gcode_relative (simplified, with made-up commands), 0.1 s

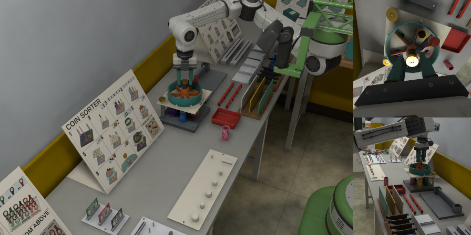R 832 175 191, 0 0 -100, -89 -45 0, 37. Base. Camera 228 1434 1098, 36 -70 -62, -89 -45 -1

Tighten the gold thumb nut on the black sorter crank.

G91 G1 X0.2 Y0.0 Z7.2 A0.0 B0.0 C0.0 S26.2
